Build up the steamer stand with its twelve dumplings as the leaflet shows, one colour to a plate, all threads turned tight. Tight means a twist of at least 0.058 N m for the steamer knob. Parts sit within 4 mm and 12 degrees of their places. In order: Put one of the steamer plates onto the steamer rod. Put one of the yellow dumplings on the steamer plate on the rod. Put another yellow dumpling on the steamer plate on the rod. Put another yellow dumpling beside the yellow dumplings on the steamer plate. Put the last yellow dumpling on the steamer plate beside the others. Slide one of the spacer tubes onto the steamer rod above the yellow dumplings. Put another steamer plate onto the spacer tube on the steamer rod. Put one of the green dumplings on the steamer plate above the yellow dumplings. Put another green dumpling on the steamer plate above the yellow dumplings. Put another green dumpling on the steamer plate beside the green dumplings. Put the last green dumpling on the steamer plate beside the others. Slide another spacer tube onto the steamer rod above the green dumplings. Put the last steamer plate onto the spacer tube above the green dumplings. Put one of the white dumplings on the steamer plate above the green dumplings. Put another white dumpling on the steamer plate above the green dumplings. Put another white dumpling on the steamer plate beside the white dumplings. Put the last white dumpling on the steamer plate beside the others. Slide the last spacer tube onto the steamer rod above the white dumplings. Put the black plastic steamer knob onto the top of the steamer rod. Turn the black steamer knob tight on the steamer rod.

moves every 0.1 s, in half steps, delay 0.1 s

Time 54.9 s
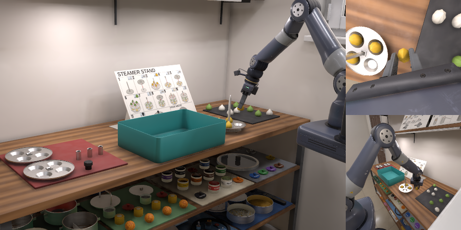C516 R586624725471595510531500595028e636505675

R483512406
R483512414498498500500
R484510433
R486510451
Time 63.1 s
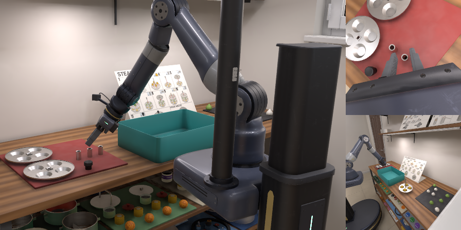C516 R426629596439579498497500600031e496510571

R502498498
hold
R502498500
hold
R504506499
R505522497
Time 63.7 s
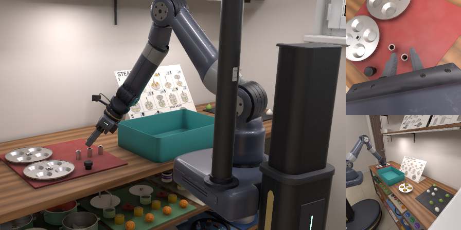C516 R426629596439579498497500600031e496510572

R505532497
R504530499
R504520501
R502512500
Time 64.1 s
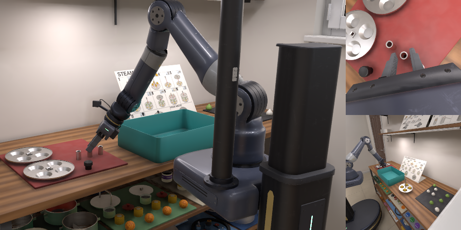C516 R426635596439579498497500600031e493514573

hold
R502500498
R502498498500500500469
hold
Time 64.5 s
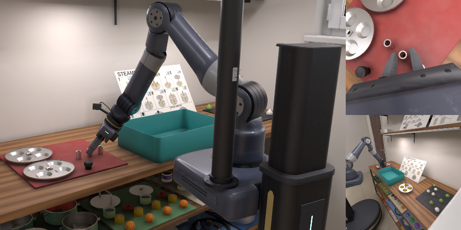C516 R426637596439579498497500600031e492515574

R502498500
hold
hold
hold
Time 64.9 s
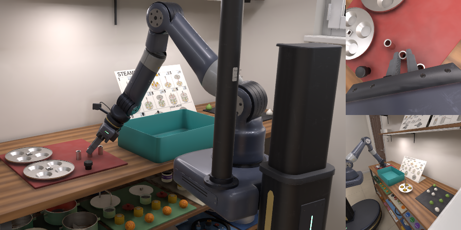C516 R426637596439579498497500600016e492515574

R502472500
R506444503
R522424514500506500500
R540418527500510500500
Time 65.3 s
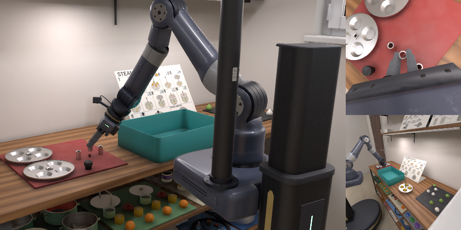C516 R427629596439579499498500600016e495511572

R558422540500514500500
R573434550500516500500
R582446558500516500500
R584456558500518500500
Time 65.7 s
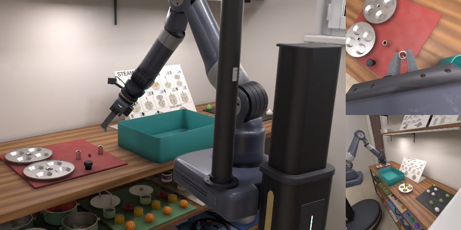C516 R440613606439579506509500600016e509499569

R584462560500520500500
R586466560500520500500
R587470562500520500500
R591472563500520500500
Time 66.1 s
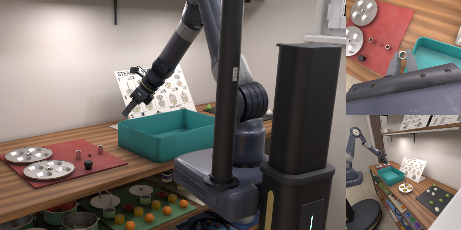C516 R459605619440579514523500597016e522493568

R591474563500522500500
R591478563500522500500
R591480563500522498500
R591482565502522498500
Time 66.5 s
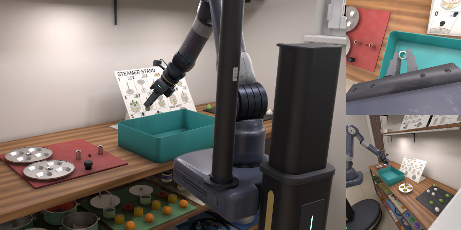C516 R479600633443579524539500592016e533490569

R589484563502522500500
R591486563500522500500
R591488563500522498500
R593488565500524498500
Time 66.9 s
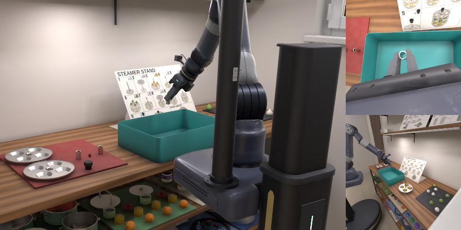C516 R499597647448579533553500585016e541490570

R593490563500524500500
R592490561500522500500
R591492563500520500500
R593494565500520498500
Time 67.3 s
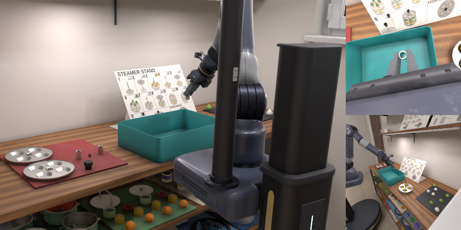C516 R519595661454579541567500574016e547491574

R589494563502520498500
R591494563502520500500
R591496563500518500500
R591496563500516500500
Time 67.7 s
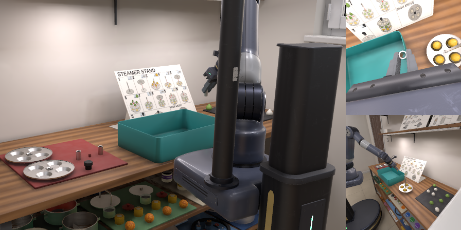C516 R539594676461579548577500564016e554495581

R589496563500514500500
R588498561500514498500
R584500558
R573498552502502500500
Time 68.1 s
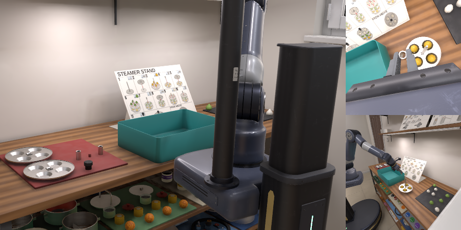C516 R556593688466579550583500556016e562502589

R556498541
R538498526
R520498513
hold
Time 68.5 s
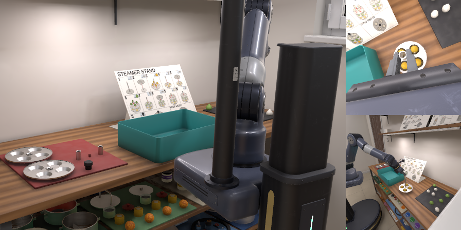C516 R570594698466579551583500555016e569510595

hold
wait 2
R498498498
R496498497
R494498497
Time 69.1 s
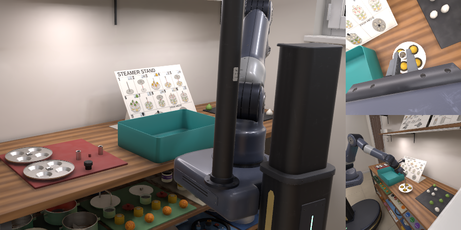C516 R570593698466579551583500555016e569510595

hold
hold
hold
R495502503
R489506508
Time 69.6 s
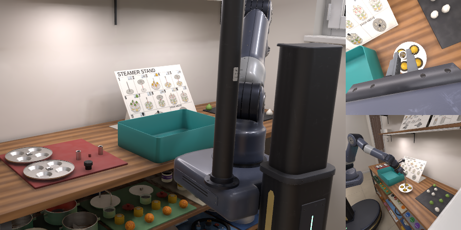C516 R569593698466579551583500555016e569510595

R489506508
R493504505
R498506502
R498510500
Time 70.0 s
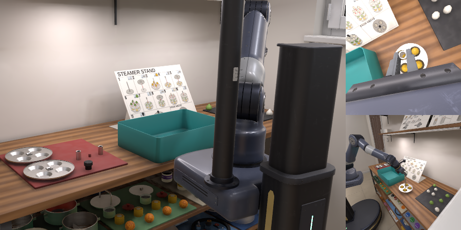C516 R567595700466579551583500555016e568511597

R500514498
R500518498
R500522498
R500524498
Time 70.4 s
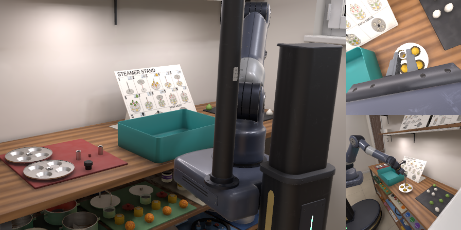C516 R567598700466579551583500555016e568513598

R500526498
R500532498
R500548500
R500560500
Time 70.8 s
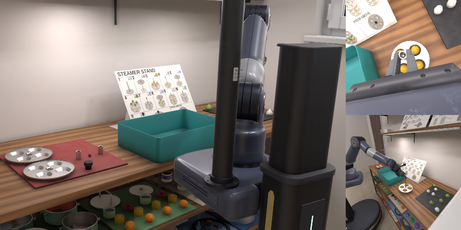C516 R567605700466579551583500555016e569516600

R500566500
R500566498
R500568498
R500564500
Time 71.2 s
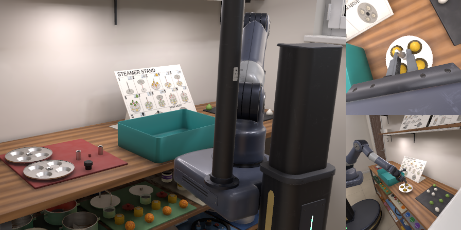C516 R567619700466579551583500555016e570523605

R500546500
R500530500
R500516500
R500508500
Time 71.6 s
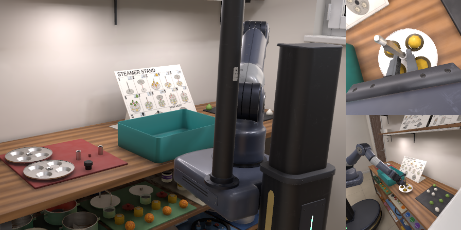C516 R567630700466579551583500555016e571529608

hold
hold
R500504500500500500512
hold
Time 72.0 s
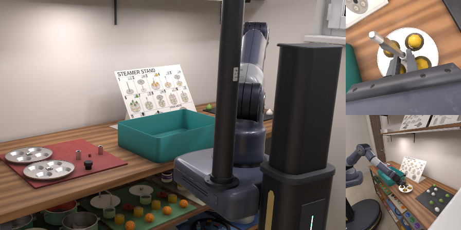C516 R567631700466579551583500555016e571529609

hold
hold
hold
hold
R511480482
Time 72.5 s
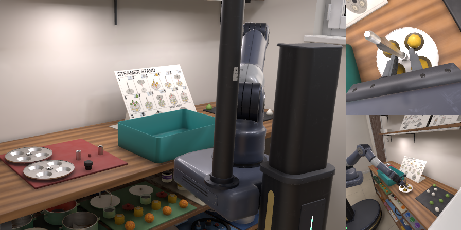C516 R567632701466579551583500555028e571530609

R520460463
R515442444500496500500
R497438431500490500500
R469442426500486500500
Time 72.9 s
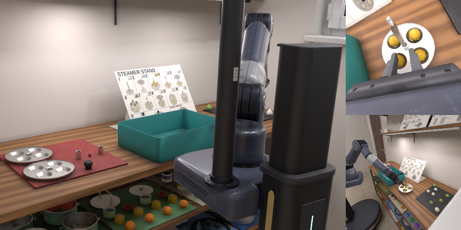C516 R570623691465579551582500557028e572522604

R443452426500482500500
R424460429500478500500
R418466430500476500503
R414472432500474500500
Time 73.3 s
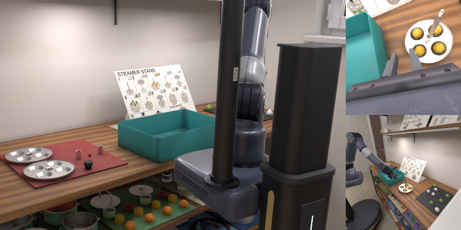C516 R557613676458579546573499568028e568508593

R412476431498474500500
R413480434498474500500
R409482433500472502500
R407486433500470502500
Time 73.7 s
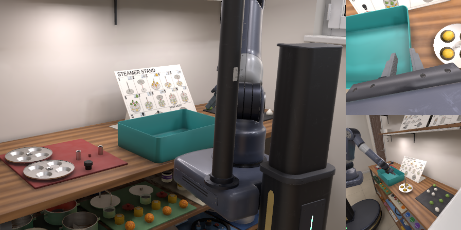C516 R538608661451579536559499581031e560499585

R411488435500470500500
R409490435500470500500
R409492435500470500500
R409494435500470502500
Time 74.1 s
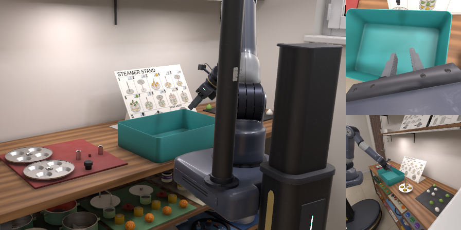C516 R518606647444579525539499592031e552495580

R411498435498470502500
R409500433500468500500
R411500433500468500500
R411502433500470502500
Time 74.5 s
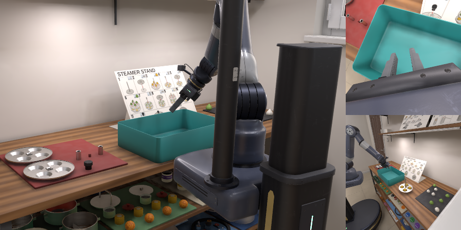C516 R498605632440579511517499599031e543493576

R413504434500470502500
R413506434500470500500
R413508436500470500500
R413510434500470500500
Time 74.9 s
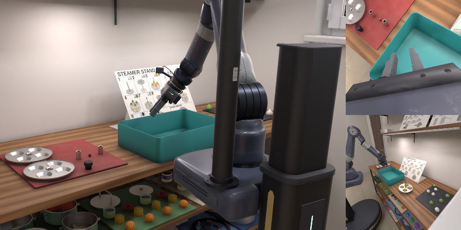C516 R478607618439579497494499600031e534492574

R415512434498470502500
R415512436500472502500
R415514436500474502500
R417516434500474500500
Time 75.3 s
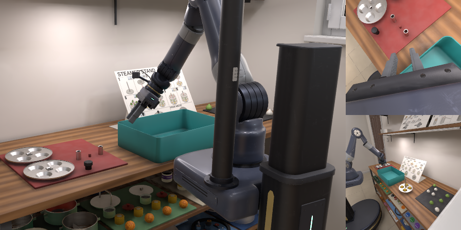C516 R459610604441579483472499596031e523495573

R417518434500474500500
R417520434500474502500
R419522436500476502500
R419524434500478500500
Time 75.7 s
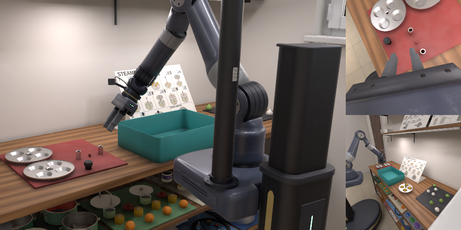C516 R441614589446579472453500589031e511500571

R421524435500480500500
R421526437500480502500
R423526439500482502500
R421528437498488502500
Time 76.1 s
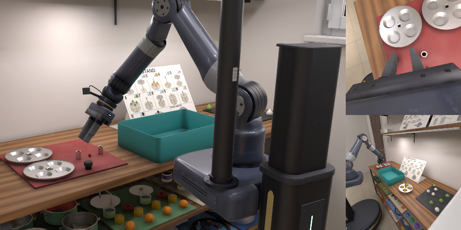C516 R425619577450579465441500581031e497507568

R423530439
R428530444500498500500
R435528449
R451522462
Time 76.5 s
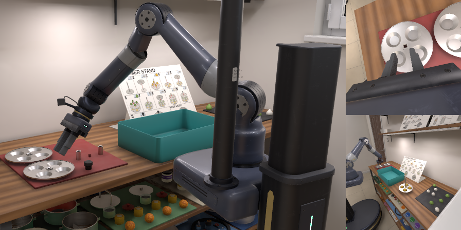C516 R405627562453579461436500577031e485516563

R466516474
R483506489
R496500497
hold
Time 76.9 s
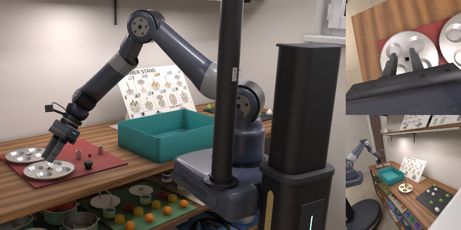C516 R399631558453579461436500577031e479521560

hold
hold
hold
R506498501
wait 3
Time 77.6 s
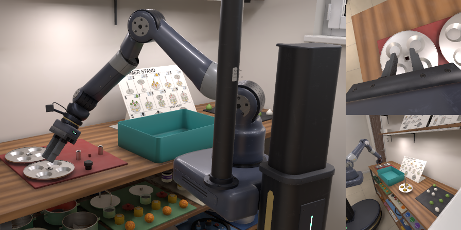C516 R399630558453579461436500577031e479521560

R502514502
R501530504500498500500
R501532504
R504524501
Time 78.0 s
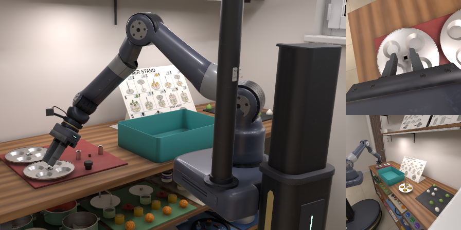C516 R399635558453579461436500577031e478524561

R504516499
R502508500
hold
hold
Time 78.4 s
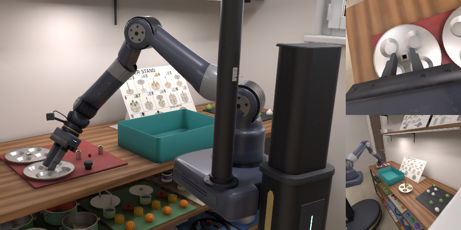C516 R399638559453579461436500577031e477526561

R502502500500500500469
hold
hold
hold
R502502498
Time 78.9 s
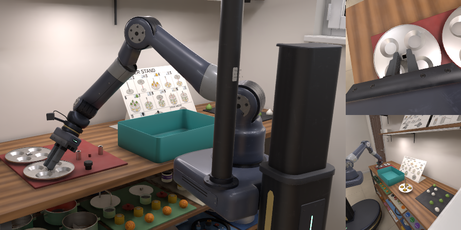C516 R399638559453579460436500577017e477526561

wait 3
R504476499
R508452503
R527434522500506502500
R552434543500512502500
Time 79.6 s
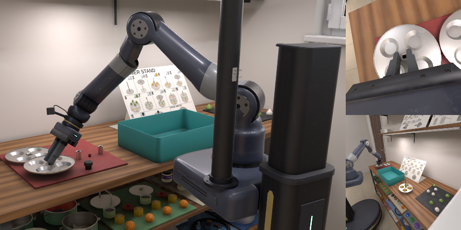C516 R400631559453579461436500577017e479523561

R568440555500516500500
R573450560500518500500
R577456565500520500500
R577462565500522500500
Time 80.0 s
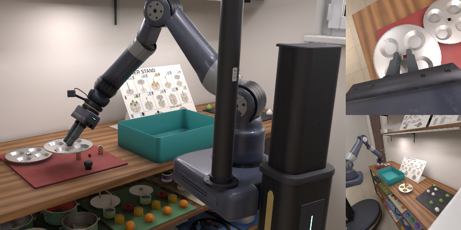C516 R415619572447579467447500585017e491510564

R577466565500524500500
R579466565500524500500
R581468566500526500500
R581470566500526498500
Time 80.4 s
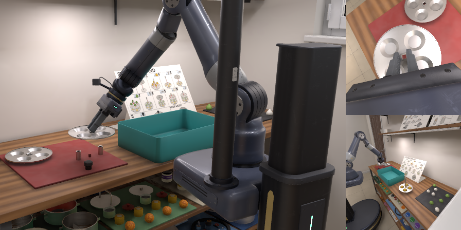C516 R430613584443578476461500592017e505501566

R582472568500528498500
R582472568500528500500
R580474567500528500500
R584474570500530500500
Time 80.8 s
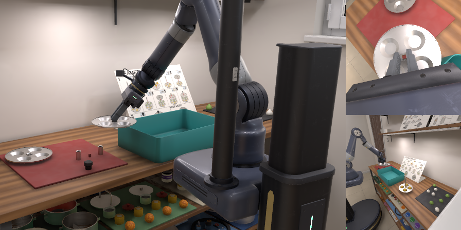C516 R450606601439579490483500599017e517494567

R584474568500530500500
R584476570500530500500
R582478570500530500500
R584478570500532498500
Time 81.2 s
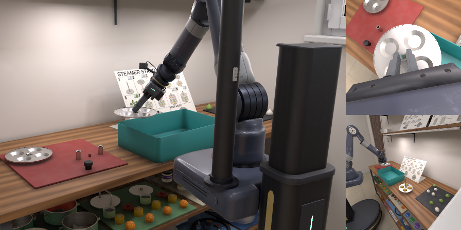C516 R468601616438579504506500600017e529490567

R584480568500532498500
R584480570502532500500
R584482570502530500500
R586482570500530500500
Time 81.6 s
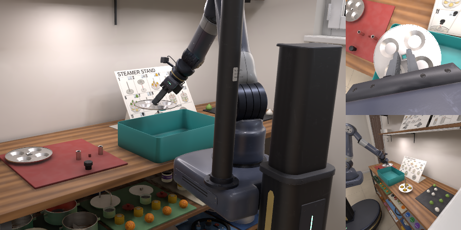C516 R486597631441579519530500595017e537488566

R586482570500530500500
R584484572500530500500
R586486572500530500500
R584486570500528498500
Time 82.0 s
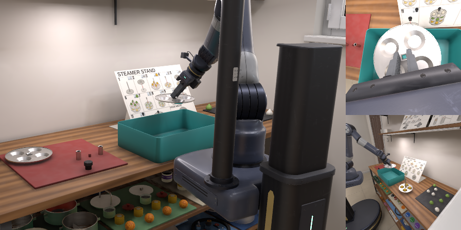C516 R505594647447579531550500586017e544489568

R584488568500526498500
R584490570500526500500
R584492570502526500500
R582492568502524500500
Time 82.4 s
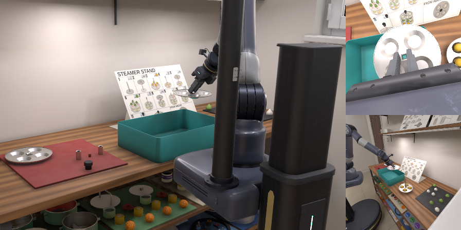C516 R523591662454579541567500574017e549491573

R584494568500524500500
R584496570500522500500
R582500570500518498500
R580504567502516498500
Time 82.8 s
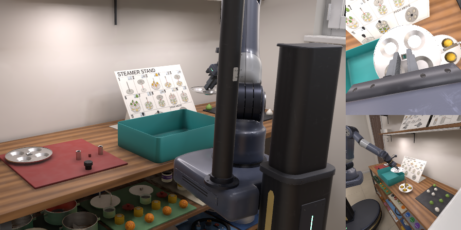C516 R541591678462579548578500562017e555495580

R575506563502510500500
R566506555
R550506542
R534506528
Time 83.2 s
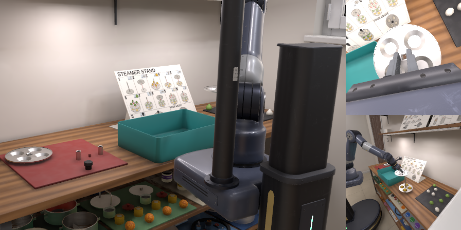C516 R557593691464579550582500558017e562503590

R518502513
R504498503
hold
hold
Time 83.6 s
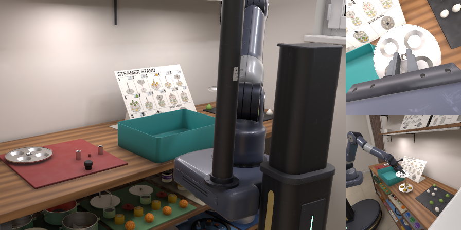C516 R560593694465579550582500558017e565506593

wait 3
R497498495
hold
R498496498
hold
